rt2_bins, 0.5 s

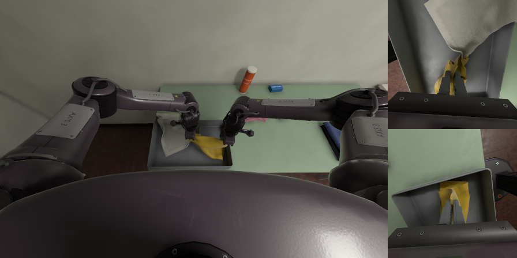R 400 -180 176, 0 -3 -100, -99 17 -1, 4. L 433 9 166, -1 -4 -100, 99 -16 0, 8. Base. Head 0 62. Camera 121 -1 851, 47 0 -89, 0 -100 0

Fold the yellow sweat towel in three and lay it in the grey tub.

0 128 128 135 128 128 128 241 129 128 135 128 128 126 241 128 128 128 128 128
